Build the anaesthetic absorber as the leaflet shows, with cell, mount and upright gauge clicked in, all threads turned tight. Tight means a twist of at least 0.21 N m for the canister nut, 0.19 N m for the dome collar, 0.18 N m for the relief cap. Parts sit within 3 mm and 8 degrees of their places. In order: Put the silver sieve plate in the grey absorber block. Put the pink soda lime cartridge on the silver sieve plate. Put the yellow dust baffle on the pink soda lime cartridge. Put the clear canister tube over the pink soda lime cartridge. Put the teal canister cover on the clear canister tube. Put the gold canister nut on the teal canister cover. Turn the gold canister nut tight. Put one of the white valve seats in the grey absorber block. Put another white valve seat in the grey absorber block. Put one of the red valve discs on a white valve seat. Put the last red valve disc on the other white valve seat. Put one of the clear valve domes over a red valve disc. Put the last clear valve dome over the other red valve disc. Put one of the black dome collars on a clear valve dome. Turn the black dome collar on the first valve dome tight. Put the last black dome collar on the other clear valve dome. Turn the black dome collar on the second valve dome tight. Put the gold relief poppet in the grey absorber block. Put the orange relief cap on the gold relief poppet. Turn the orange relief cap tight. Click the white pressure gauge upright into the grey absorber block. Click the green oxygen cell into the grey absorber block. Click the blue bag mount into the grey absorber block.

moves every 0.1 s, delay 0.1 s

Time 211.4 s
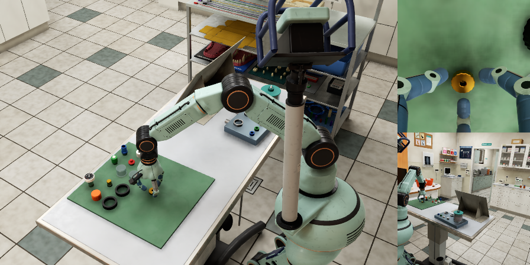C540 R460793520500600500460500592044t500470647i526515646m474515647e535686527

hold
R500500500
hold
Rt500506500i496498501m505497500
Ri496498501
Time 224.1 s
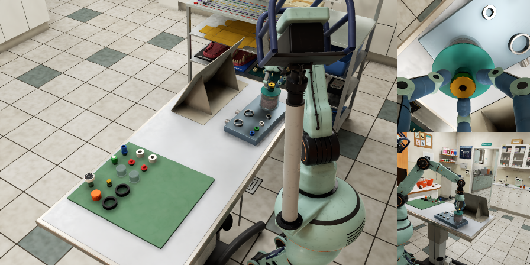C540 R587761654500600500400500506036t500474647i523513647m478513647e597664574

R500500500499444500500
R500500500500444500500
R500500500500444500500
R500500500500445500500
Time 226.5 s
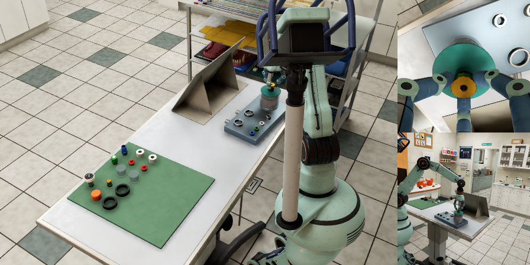C540 R587761654500600500400500501025t500479646i519510646m483510646e597664575

R500499499501552500500
R499500499500552500500i484492492
R499500500500553500500
R499499500500552500500
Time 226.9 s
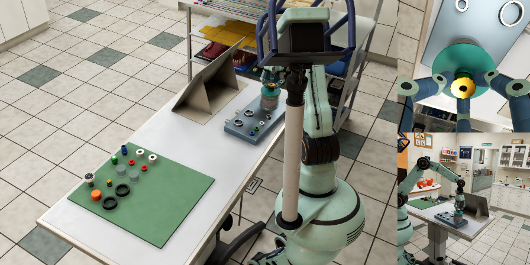C540 R587761654500600500430500571025t500478646i518510646m482510646e597664574

R499499499501551500500
R499500499501552500500
R499500500500552500500
R499499500500552500500
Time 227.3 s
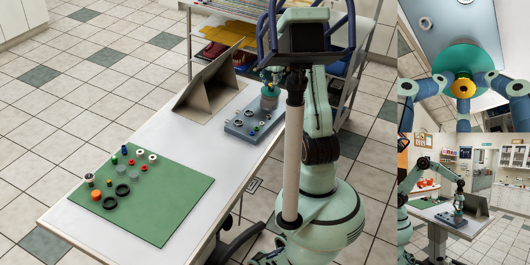C540 R588761653500600500500500600025t500479646i517511646m482510646e597663574

R499499500500552500500i485490492m517490491
R498500500501552500500
R498500500501552499500
R499499500500552499500
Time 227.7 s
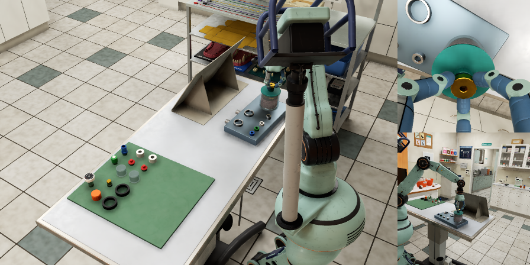C540 R588761653500600500570500571025t500479646i518511646m482510646e597664574

R499500500500552500500
R499500500501553500500
R499499500501552500500
R499499501501552500500
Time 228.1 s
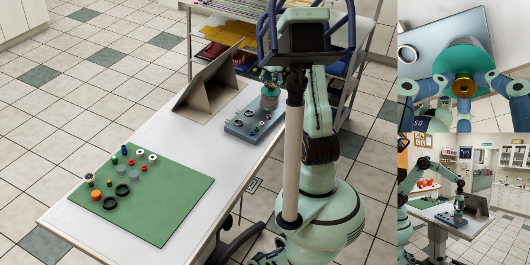C540 R588761653500600500600500501025t500479646i518511646m483511646e597664574

R499500501500552500500
R499500500500552500500
R499500500500552499500
R499500501500553499500
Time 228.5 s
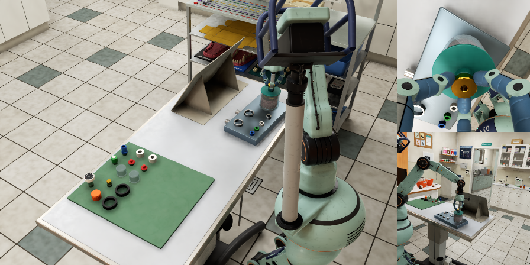C540 R587761653500600500572500430025t500479646i519511647m483511646e597664574

R499499501501541500500
R500499500501520500500
R500500500500505500500
Rt500511495i486491493m513490492
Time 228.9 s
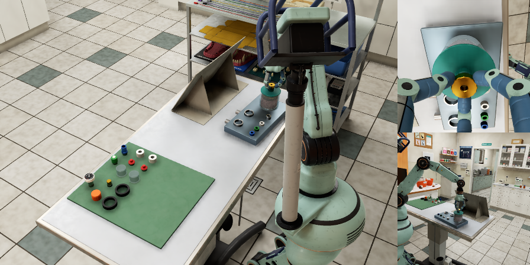C540 R587761653500600500533500405025t500479646i519510647m483511646e597664574

Rt500509496i488493495m510491494
Rt500505498i494496497m505495497
Rt500501500i499500500m501500500
R500499501500487500500t500498500i502501500m499501500
R500500500500465500500t500496500i503502500m497502500
R500500500500450500500
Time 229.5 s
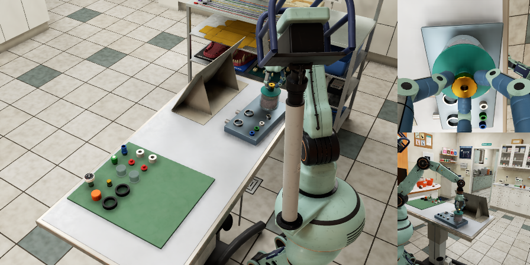C540 R587761653500600500540500408029t500478647i520512647m482512647e597664574

R500500500499444501500
R500500500499444501500m498501500
R500500500500444500500
R500500500500444500500t500499500m498500500
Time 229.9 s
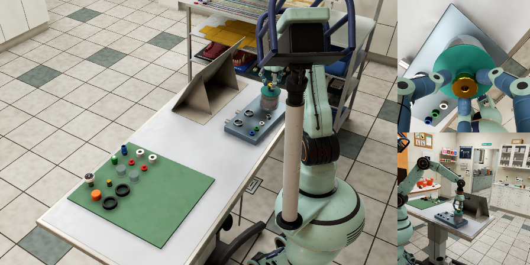C540 R587761653500600499593500464034t500475647i523513647m479513646e597664574

R500500500500444500500
R500500500499445501500
R500500500499445501500
R500500500500444500500
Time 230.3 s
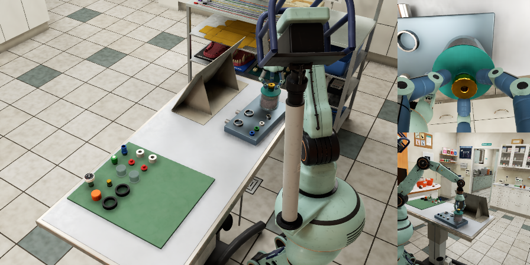C540 R587761653500600500590500544036t500474647i523513647m478513647e597664574

R500500500500444500500
R500500500499444500500
R500500500499444500500
R500500500500444501500
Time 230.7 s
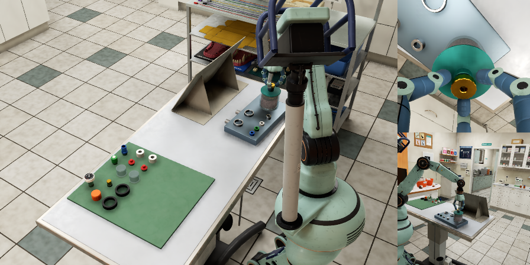C540 R587761653500600500527500596036t500474647i523513647m478513647e597664574

R500500500500444501500
R500500500500444500500
R500500500500445500500
R500500500499444500500
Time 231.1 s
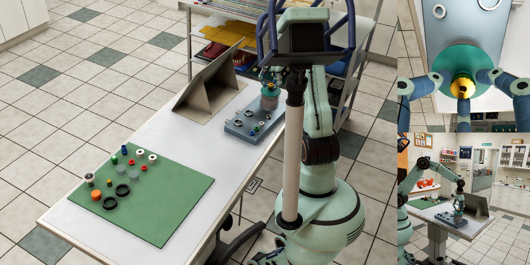C540 R587761653500600500446500584036t500474647i523513647m478513647e597663574

R500500500499444500500
R500500500500444500500
R500500500500444500500
R500500500500445500500
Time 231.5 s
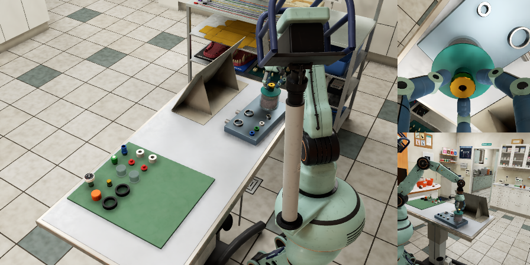C540 R587761653500600500401500516036t500474647i523513647m478513647e597664574

R500500500500445500500
R500500500499443500500
R500500500499444500500
R500500500500444500500
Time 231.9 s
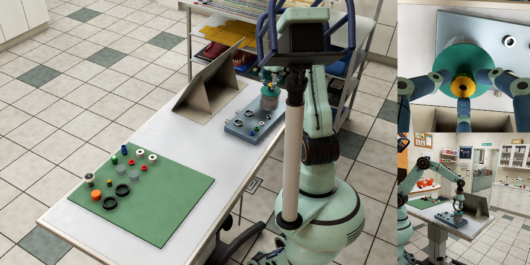C540 R587761653500600500422500438036t500474647i523513647m478513647e597664574

R500500500500445501500
R500500500500457501500
R500500500500479500500
hold
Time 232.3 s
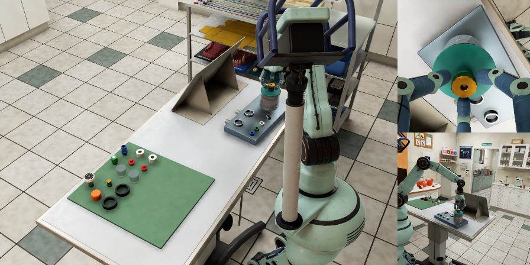C540 R587761653500600500486500401036t500474647i523513647m478513647e597664574

hold
Rt500505500i495497500m504498500
R500500500500501500500
Rt500505500i495497500m504497500
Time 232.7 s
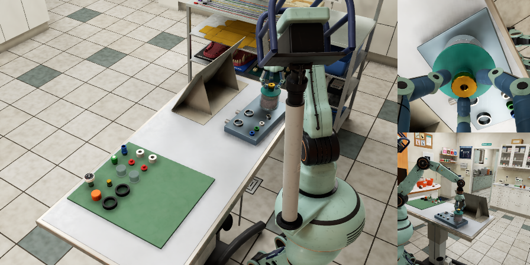C540 R587761653500600500492500400035t500475647i522512647m478513647e597664574

R500500500500504500500t500500499i499500499m504497500
R500500500500522500500m504497500
R500501500500541500500t500504498i494497497m504498498
R500501500500551500500t500510497i487493495m509495495
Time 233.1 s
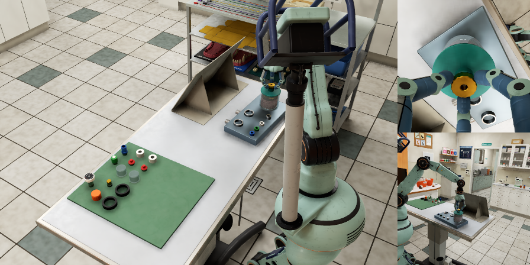C540 R587761653500600500477500403029t500477646i520512647m482511647e597664574

R500500501500552500500t500514495i482490492m514491492
R500500500500552499500t500514494i482490491m515490491
R500500500500552499500
R499500500501552500500
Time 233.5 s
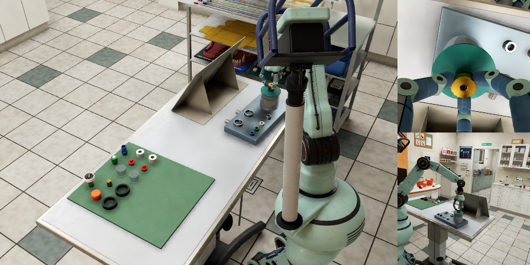C540 R587761653500600500416500445026t500479646i518511647m483510646e597664574

R500500500501553500500t500513495
R500500500500552500500
R499500500500553500500
R499500500500552500500
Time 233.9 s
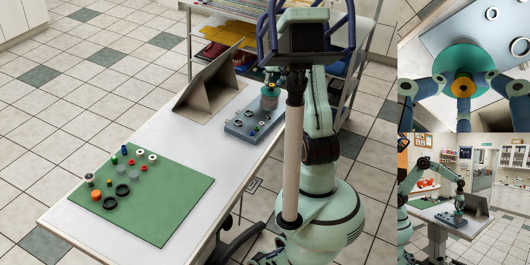C540 R587761654500600500402500520026t500478646i518510646m483510646e597664574

R500500499500552500500
R500500499500552500500t500514494i485490492
R499500499501552500500
R499500500501552499500
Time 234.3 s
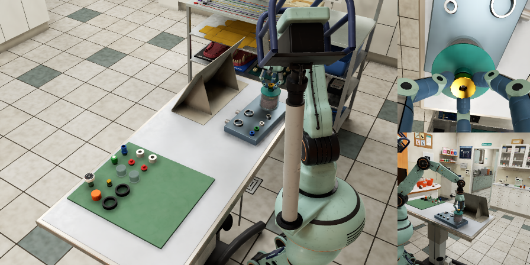C540 R587761654500600500445500584026t500479646i517511646m482510646e597664575

R499500500500552500500
R499500500500552500500
R499500499500552500500
R499500499501552500500
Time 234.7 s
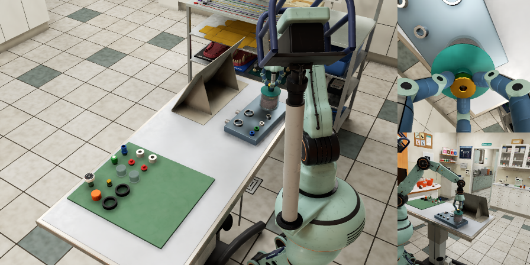C540 R588761654500600500519500598026t500479646i517511646m482510646e597664575

R499500500501552499500
R499500500500552499500i485488492m516490491
R498500500500553500500
R499500500501552500500
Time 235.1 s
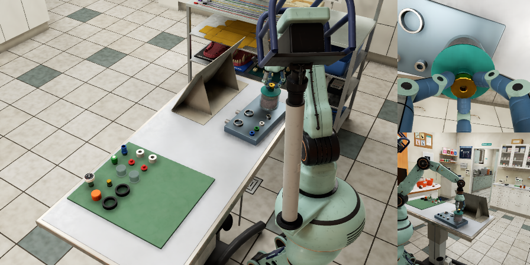C540 R588762653500600500583500556025t500479646i518511646m482511646e597664575

R499500500501552500500
R498500500500552500500
R499500500500552500500
R499500500500552499500
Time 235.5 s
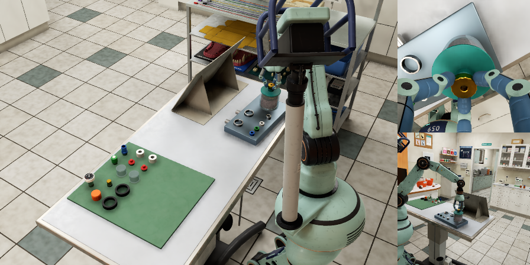C540 R587762653500600500598500482026t500480646i518511647m483511646e597664574

R499500500500552499500
R499500501501552500500
R499500501501549500500
R499500500500531500500m515488491
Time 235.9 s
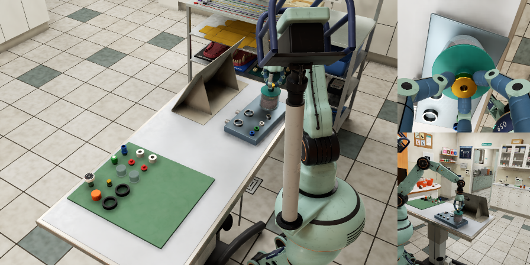C540 R587762653500600500557500418025t500479646i518511647m483511646e597664574

hold
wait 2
Rt500506497i491494496m508494496
Rt500501500i499500500m501500500
R499500501500487500500t500498500i502501500m498501500
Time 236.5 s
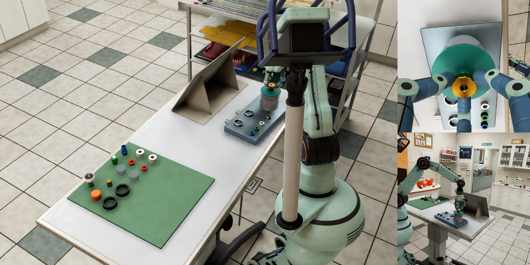C540 R587762653500600500532500405026t500479646i519510647m483511646e597664574

R499500501500465500500t500496500i503502500m496502500
R500500500500449500500
R500500500499445500500t500498500
R500500500499444500500i502500500
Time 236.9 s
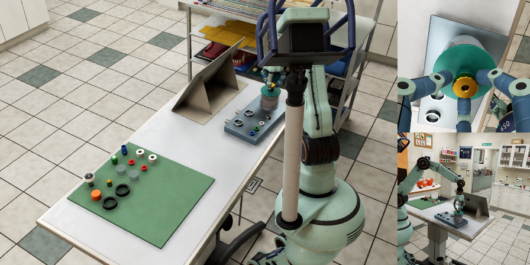C540 R587762653500600500570500429033t500475646i522513647m480512646e597664574

R500500500500444501500i501500499m499500500
R500500500500445501500t500499500m499500500
R501500500499444500500m499500500
R500500500499444500500
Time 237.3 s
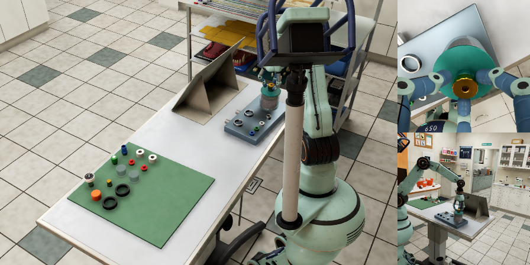C540 R587761653500600500600500504035t500475646i523513647m478513646e597664574

R500500500500444501500
R500500500500445501500m499500500
R500500500500444500500
R500500500499444500500
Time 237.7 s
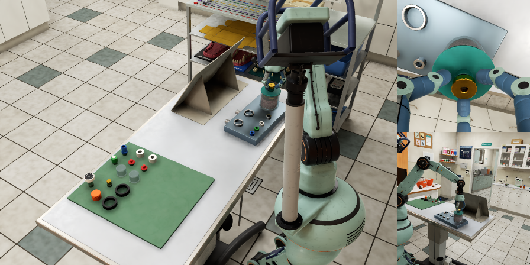C540 R587761653500600500563500577036t500474646i523513646m478513646e597664574

R500500500499443500500
R500500500500445500500
R500500500500444500500
R500500500499445500500
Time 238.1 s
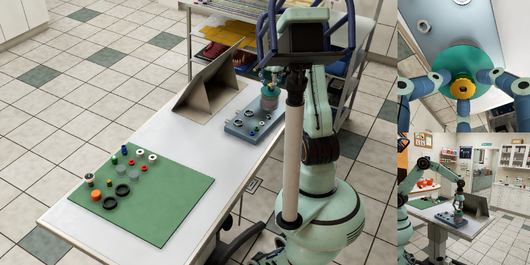C540 R587762653500600500485500599037t500474646i523513646m477513646e597664574

R500500500499444500500
R500500500500444501500
R500500500500444501500
R500500500500445500500
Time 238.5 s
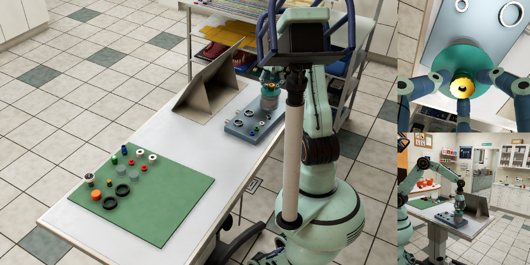C540 R587762653500600500416500555037t500474646i523513646m477513646e597664574

R500500500500445500500
R500500500500444500500
R500500500500443500500
R500500500499444500500
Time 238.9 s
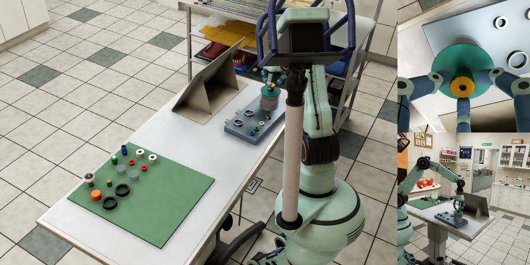C540 R587761653500600500403500476037t500474646i523513646m477513646e597664574

R500500500499444500500
R500500500500445500500
R500500500500444500500
R500500500500457500500
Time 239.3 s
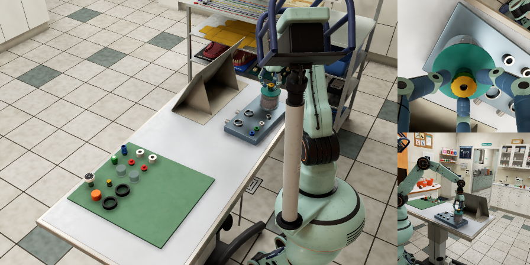C540 R587762653500600500454500411037t500474646i523513646m477513646e597664574

R500500500500479500500
hold
hold
Rt500504500i496498500m504498500
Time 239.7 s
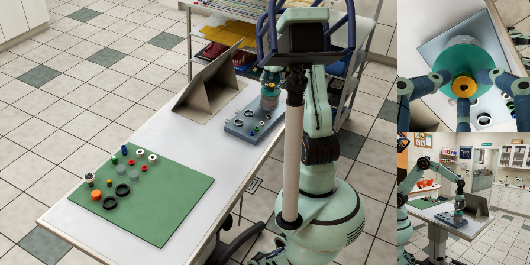C540 R587762653500600500491500400037t500474646i523513646m477513646e597664574

hold
Rt500504500m504498500
R500500500500504500500t500504500m504498500
R500500500500522500500t500499500i500501500m504498500
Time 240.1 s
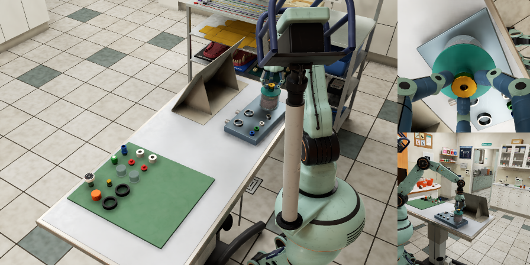C540 R587761653500600500491500400030t500477646i520512647m481511646e597664574

R500500500500542500500t500501500i499500500m501500500
R500500500500551500500t500505498i493496497m505496497
R500500500501552500500t500512496i487492494m511492494
R500501500501552500500t500515494i483491492m515490492
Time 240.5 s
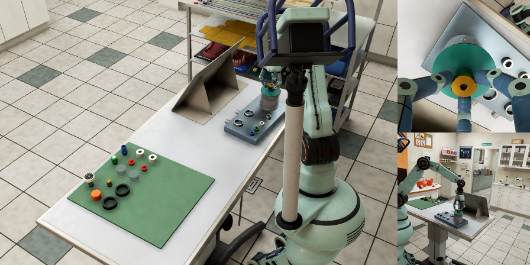C540 R587761653500600500443500418028t500477647i520511646m483511647e597664575

R500500500500553500500m514490492
R500500500500552500500
R500500500500552499500i485492493
R500500499500552500500m514490492
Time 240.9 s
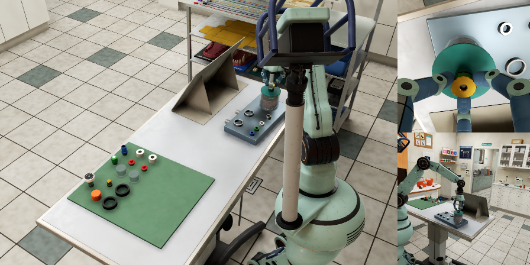C540 R587762654500600500402500482025t500479647i519510646m483510646e597664574

R499500499500553500500
R499500499500553500500
R499500499500551500500
R499500499500552500500
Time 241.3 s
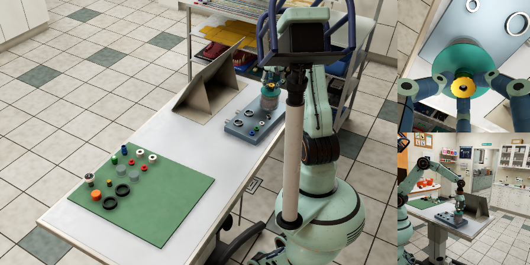C540 R587762654500600500417500556025t500478647i518510646m483510646e597664575

R499500499500553500500
R499500499501553500500i487491494
R499500499501551500500
R499500500500551500500
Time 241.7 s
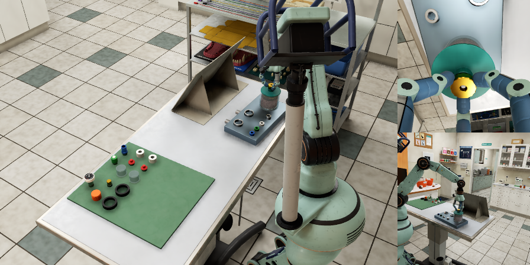C540 R588762654500600500481500598025t500479647i518511646m482510646e597664574

R498500500500552500500
R498500500500553500500
R498500500500553500500
R498500500500552500500
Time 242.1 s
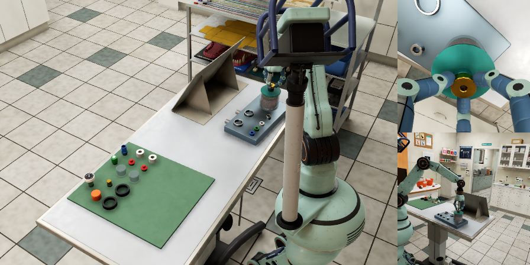C540 R588762653500600500555500583025t500479646i518511646m482510646e597664575

R498500500501552499500
R499500500501552499500
R499500500501553500500i487490492m515488491
R499500501500553500500
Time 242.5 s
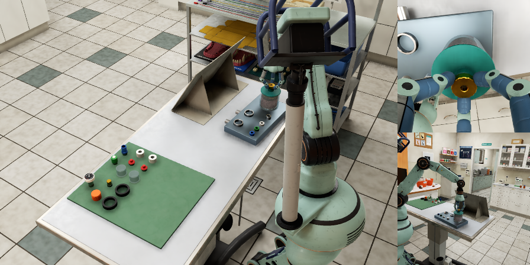C540 R588762653500600500598500521025t500479646i518511646m483511646e597664574

R499500501500552500500
R499500501501552500500
R499500501501552500500
R499500501500552500500
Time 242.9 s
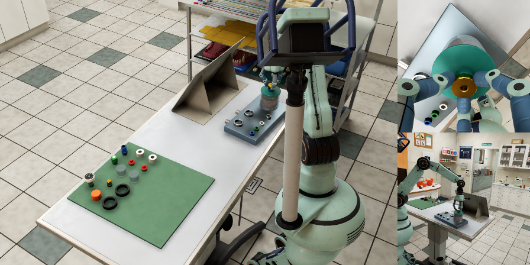C540 R587762653500600500584500445025t500479646i518511646m483510646e597664574

R499500501500548500500
R499500501500531499500
hold
R500500500500502500500
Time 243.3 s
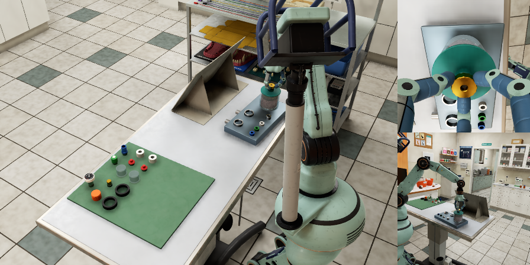C540 R587762653500600500534500406025t500479646i519511646m483510646e597664575

hold
Rt500510496i489493495m510491495
R499500501500499500500t500503499i496498499m504497499
R499500501500495500500t500499500i501501500m499501500
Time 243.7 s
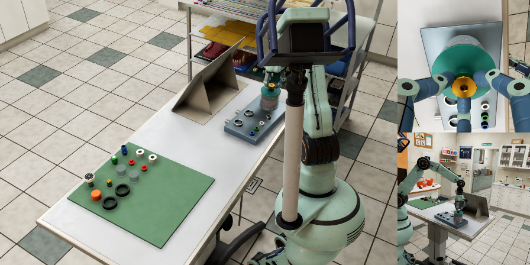C540 R587762653500600500532500405026t500479647i519511646m483510646e597664574

R500500500500475500500t500497500i503501500m497501500
R500500500500454500500t500496500i503501500m497501500
R500500500500443500500
R500500500499441501500
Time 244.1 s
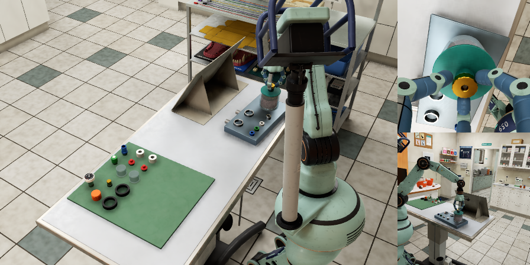C540 R587762653500600500571500430033t500476647i522513647m480512647e597664574

R500500500499441501500t500499500m498501500
R500500500500442500500
R500500500500442500500
R500500500500442500500
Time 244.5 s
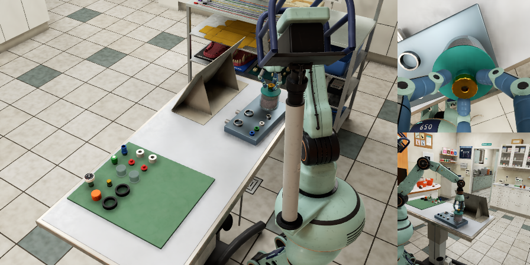C540 R587762653500600500599500510035t500474647i523513647m478513647e597664574

R500500500499441501500
R500500500499442501500
R500500500500442500500
R500500500500442500500
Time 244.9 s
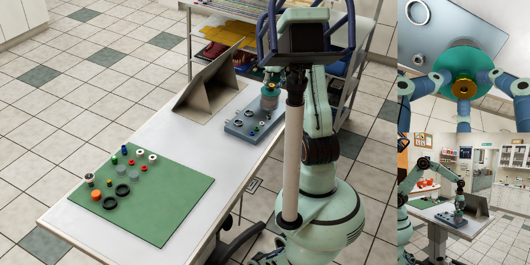C540 R587762653500600500556500583036t500474647i523513647m478513647e597664575

R500500500499442500500
R500500500499442500500
R500500500500442500500
R500500500500441501500
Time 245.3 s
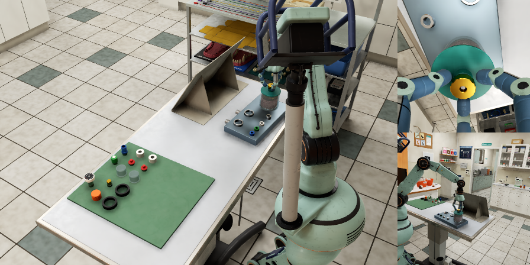C540 R587762653500600500472500596036t500474647i523513647m478513647e597664574

R500500500499442501500
R500500500499442500500
R500500501500441500500
R500500500500441500500
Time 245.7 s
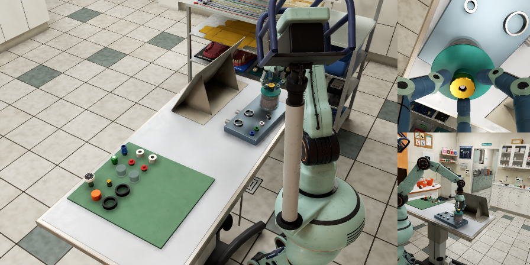C540 R587762653500600500409500540036t500474647i523513647m478513647e597664575

R500500500500442500500
R500500500500442500500
R500500500500442500500
R500500500499441500500
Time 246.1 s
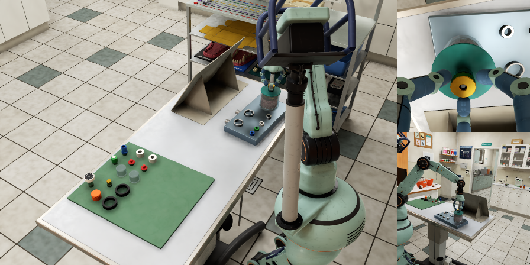C540 R587762654500600500411500455036t500474647i523513647m478513647e597664574

R500500500499442500500
R500500500500446500500
R500500500500467501500
R500500500500488500500
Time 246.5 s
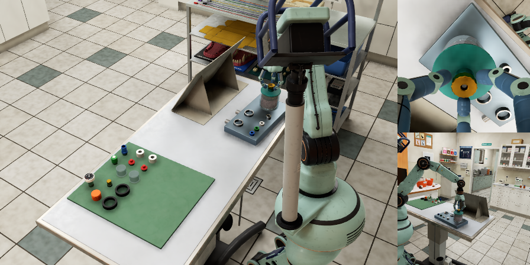C540 R587762653500600500470500405036t500474647i523513647m478513647e597664575

R500500500500498500500
hold
hold
Rt500505500i496497500m504497500
hold
